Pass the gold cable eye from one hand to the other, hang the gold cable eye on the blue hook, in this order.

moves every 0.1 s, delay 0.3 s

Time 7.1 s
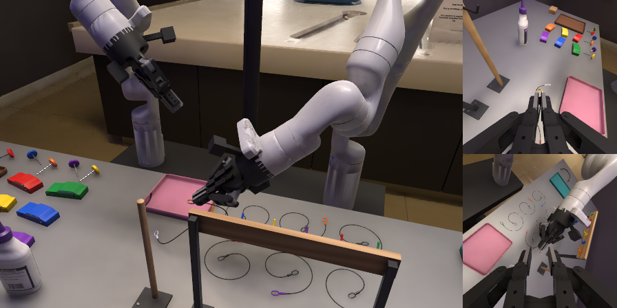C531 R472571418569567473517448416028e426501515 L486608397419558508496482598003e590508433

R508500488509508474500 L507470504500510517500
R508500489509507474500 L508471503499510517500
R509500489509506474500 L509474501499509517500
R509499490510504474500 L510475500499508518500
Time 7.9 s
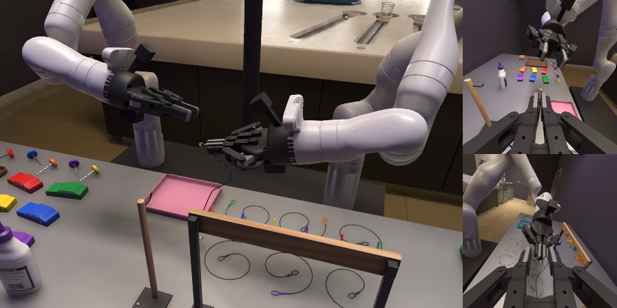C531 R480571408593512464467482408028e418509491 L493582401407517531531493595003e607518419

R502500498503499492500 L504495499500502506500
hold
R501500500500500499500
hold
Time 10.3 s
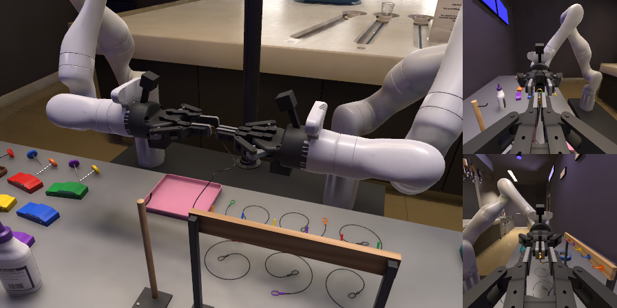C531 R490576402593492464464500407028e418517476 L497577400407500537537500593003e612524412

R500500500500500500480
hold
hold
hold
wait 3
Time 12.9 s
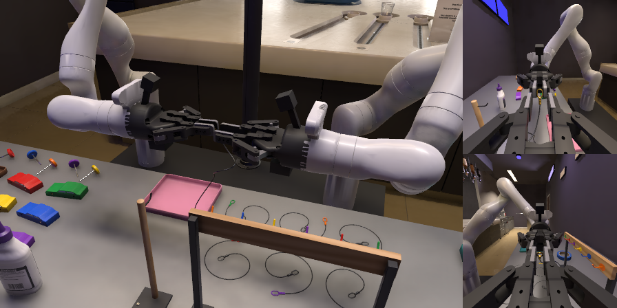C531 R490576402593492463463500407010e418516477 L497577400407500537537500593024e613525412

R501501496506511511500 L542499484497500493500
R502500496506512511500 L540500485495501488500
R502501495507512511500 L537500486495501485500
R504502494507512511500 L534500487494500484500
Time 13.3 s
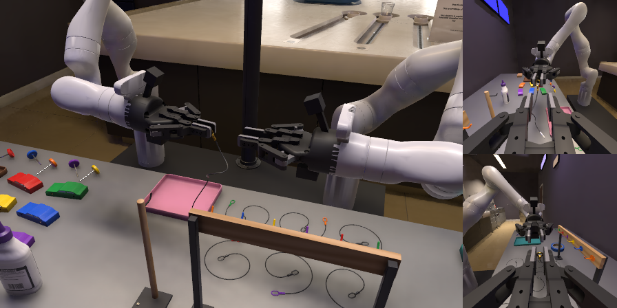C531 R489576402588506452452500412010e423509491 L512577393407504536536500593024e619523418

R503502492507512510500e515490534 L533499487494500484500
R505501493508512509500e516492531 L533499487494501485500
R505501492508512508500e511494527 L532499487495501487500
R506502492507512508500e508496521 L531498488496501489500
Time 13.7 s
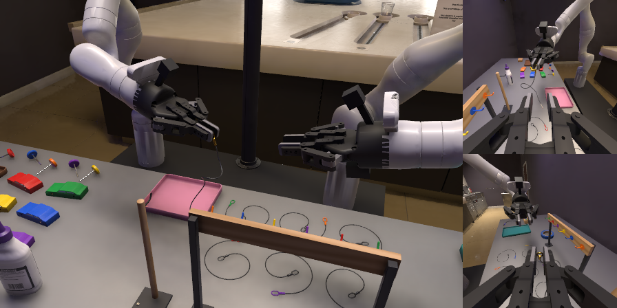C531 R490577399576525440438500422010e429503506 L528577387410527534536500593024e616516427

R505502493506510507500e507498514 L524499490497500492500
R505501495505508505500 L514499494
R503501495504507504500 L507499497
R505502495504506504500 L508500497500501499500
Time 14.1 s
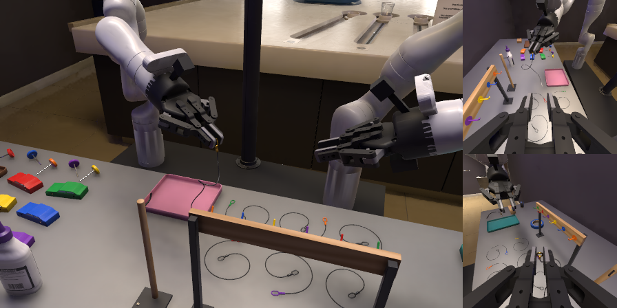C531 R492578395561540432425501433010e433502514 L543576382417545532536500593024e615515430

R504501496504505503500 L507500497
R503501496503504502500
R502502497503504502500
R502502497502504502500
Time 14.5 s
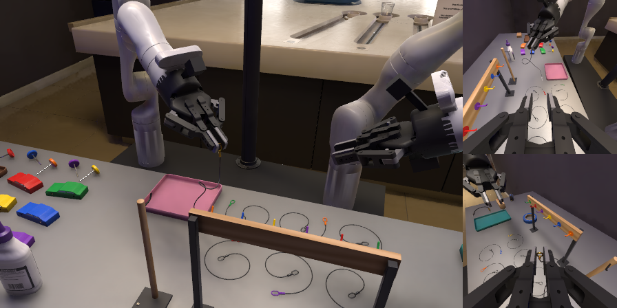C531 R494578393552548429419500441010e434501516 L547576380418548532536500593024e616515429

R503501497502503502500
R503502496502503501500
R502501497502503501500
R502501497502504502500
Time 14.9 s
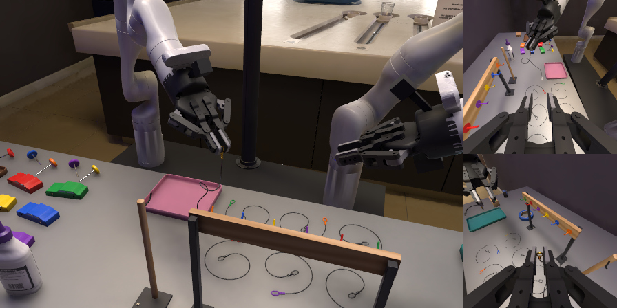C531 R495579392546552428416500446010e436502515 L547576380418548532537500593024e616515429

R503499496502504502500
R504502496503504502500
R503502495503505501500
R504502495503505501500
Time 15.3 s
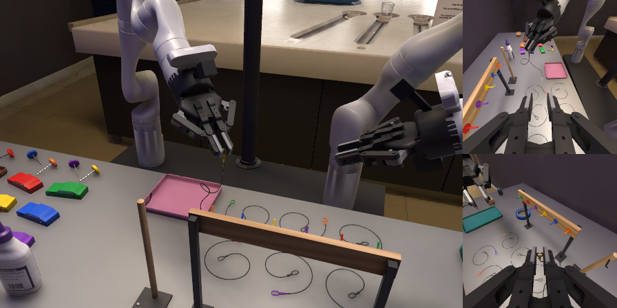C531 R496579390542555428413500450010e441502515 L547576380418548532537500593024e616515429

R503502495503505502500e524504501
R503502496503505502500e525505502
R505503493504506502500e532508501
R506504489506509503500e544513499
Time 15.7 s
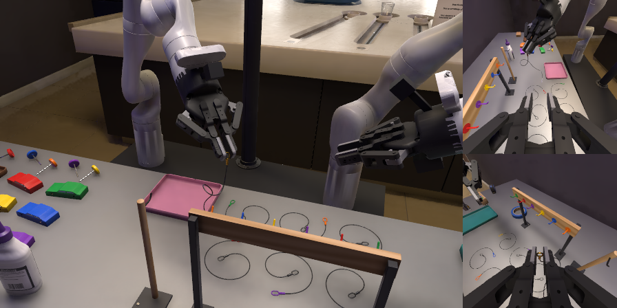C531 R498580388536559428410501456010e449503516 L547576380418548532537500593024e616515429

R509504489507511503500e551518497
R509504487507513503500
R510505485508514502500
R511506485508515502500
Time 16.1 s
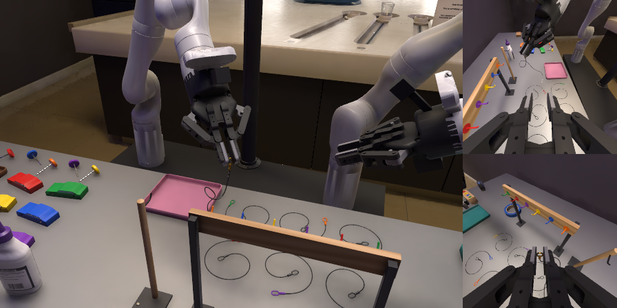C531 R500581384525566429406501467010e466509515 L547576380418548533537500593024e616516429

R509506485507515502500
R508507485507515501500
R505507485506515500500
R505507486506515500500
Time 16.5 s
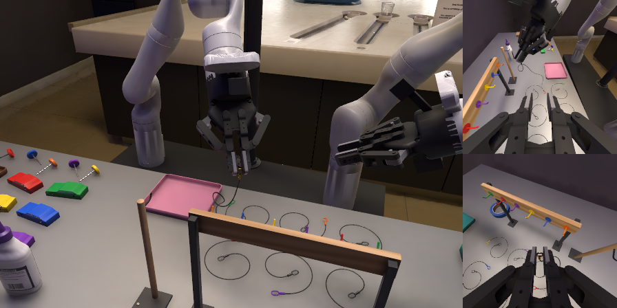C531 R504583378508574433401500488010e486521508 L547576380418548532537500593024e616515429

R504507487505515500500
R502508488504514500500
R500506490502512500500
R499504492501510500500
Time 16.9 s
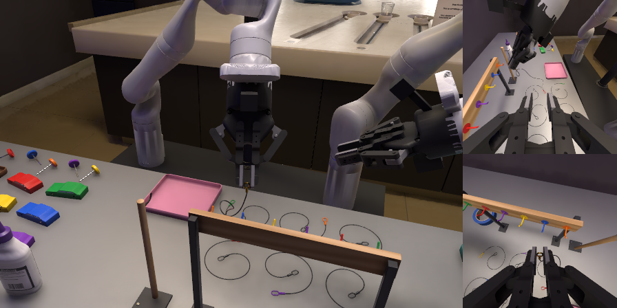C531 R507585372493580440401500511010e495534494 L547576380418548532537500593024e616515429

R499503496500506499500
R499502498500503500500
R500500499
R501500500
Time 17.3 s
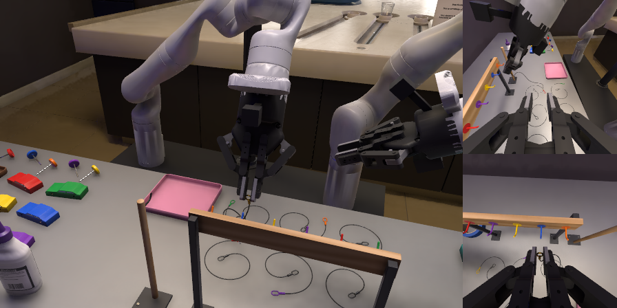C531 R507588368483582445404500529010e497541485 L547576380418548532537500593024e616515429

hold
hold
hold
hold
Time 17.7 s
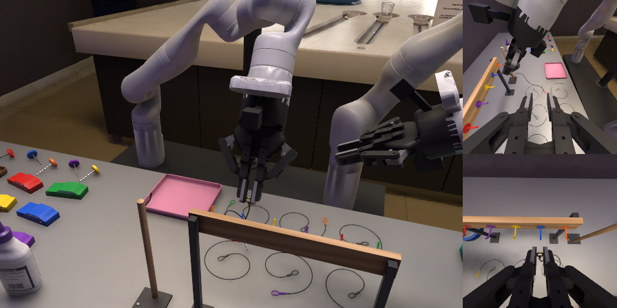C531 R507588368482582445405500530010e497542484 L547576380418548532537500593024e616515429

hold
hold
hold
R499501496
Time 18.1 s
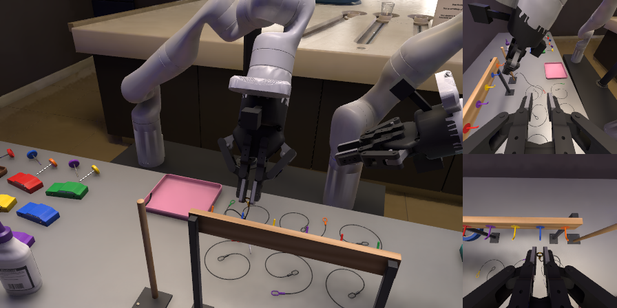C531 R507588368483582445405500530010e497542485 L547576380418548532537500593024e616515429

R497502493499500500500
R495504490
R496504489498500500500
R497504489
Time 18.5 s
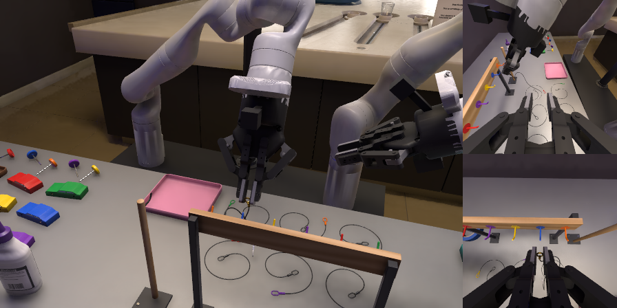C531 R506588367483582445405500530010e497542483 L547576380418548532537500593024e616515429

R497505491498500501500
R497505492497500501500
R498505494497500501500
R499503496
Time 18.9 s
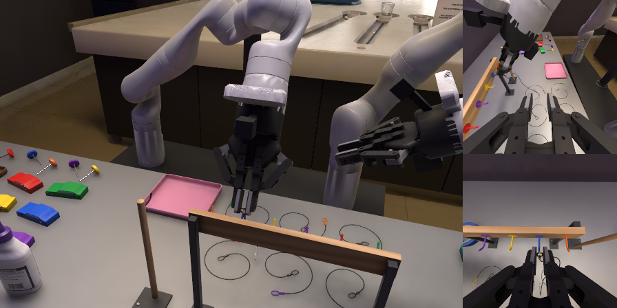C531 R505590362482580443405500530010e497544481 L547576380418548532537500593024e616515429

R500503497498500500500
R500502499
R501501500500500500500
R500499500
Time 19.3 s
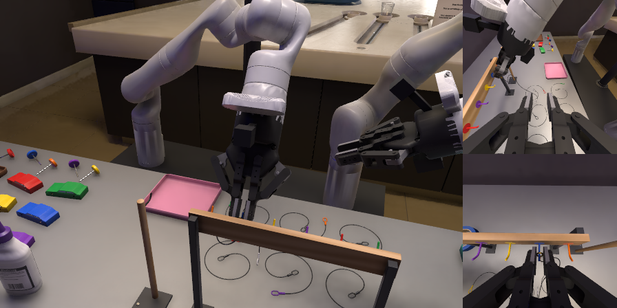C531 R504592360481578440405500530010e498545482 L547576380418548532537500593024e616515429

hold
hold
hold
hold
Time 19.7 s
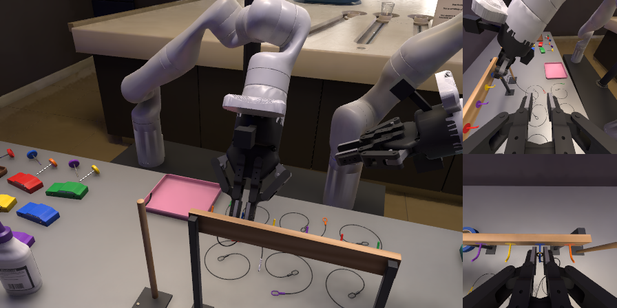C531 R504592360481578440405500530010e498545482 L547576380418548532537500593024e616515429

hold
hold
hold
R500500500500500500520
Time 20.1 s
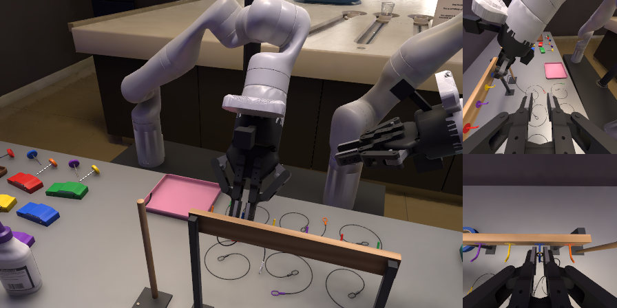C531 R504593360481578440405500530010e498545482 L547576380418548532537500593024e616515429

hold
hold
hold
hold
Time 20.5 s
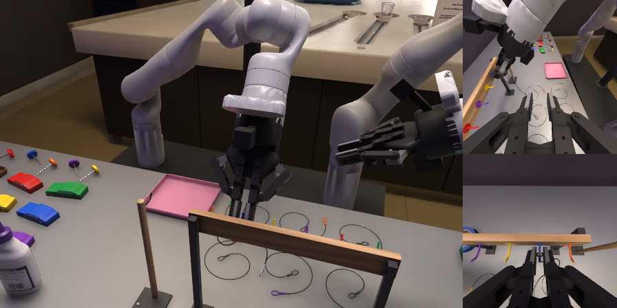C531 R504593360481578440405500530010e498545482 L547576380418548532537500593024e616515429

hold
hold
hold
R500499501
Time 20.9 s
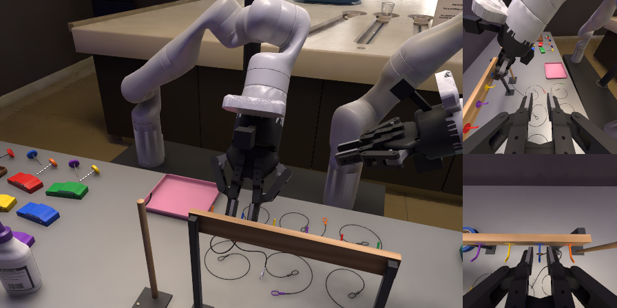C531 R504593360481578440405500530031e498545482 L547576380418548532537500593024e616515429

R502496507
R505491515
R508484523
R508480529
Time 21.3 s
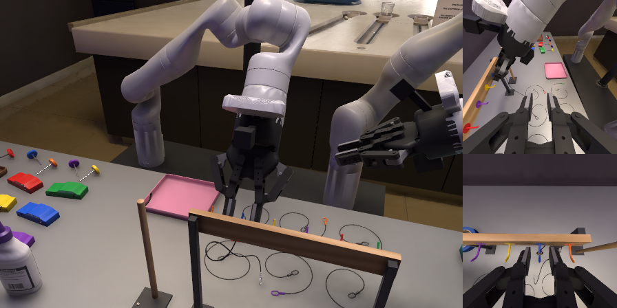C531 R504592360481578440405500530031e498544483 L547576380418548532537500593024e616515429

R509477531
R509477530
R507482522
R505488515
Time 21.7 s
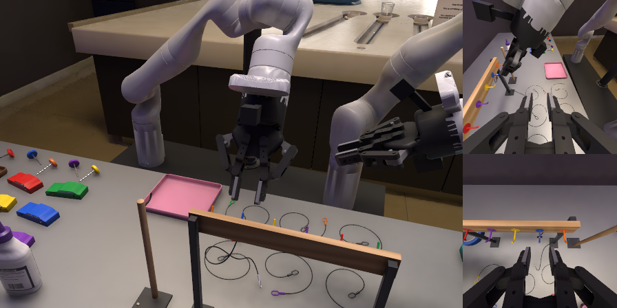C531 R507585371482578440405501530031e500538494 L547576380418548532537500593024e616516429

R502494507
hold
hold
hold
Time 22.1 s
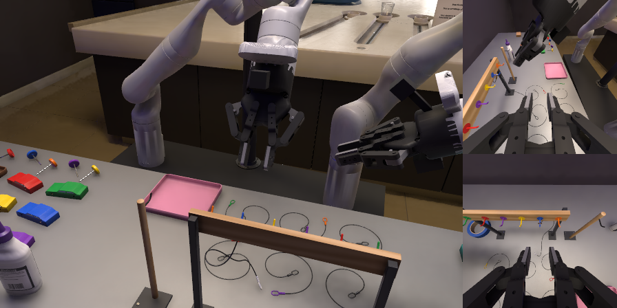C531 R510578380481578440405501530031e499535500 L547576380418548532537500593024e616516429

R500500500
hold
hold
hold
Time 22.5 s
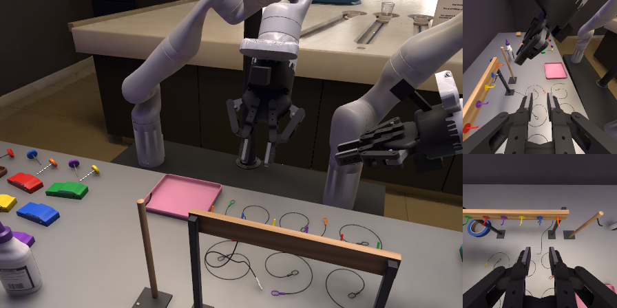C531 R510577380481578440405500530031e499535500 L547576380418548532537500593024e616515429

hold
hold
hold
hold
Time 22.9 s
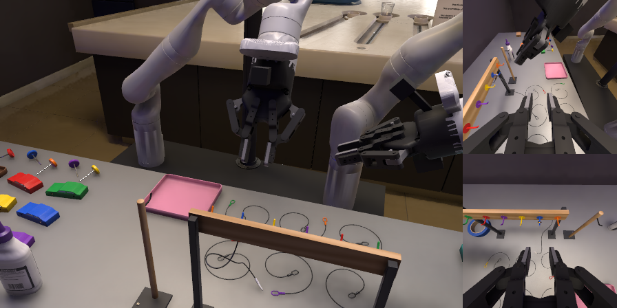C531 R510577380481578440405500530031e499535499 L547576380418548532537500593024e616515429

hold
hold
hold
hold
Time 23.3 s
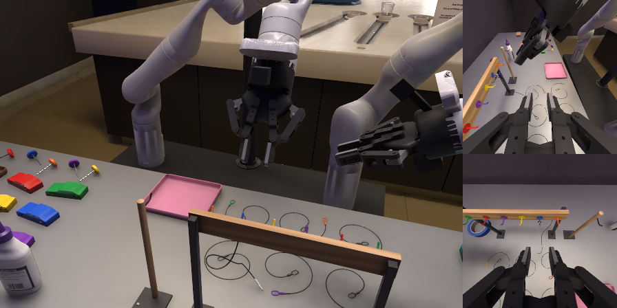C531 R510577380481578440405500530031e499535499 L547576380418548532537500593024e616515429

hold
hold
hold
hold
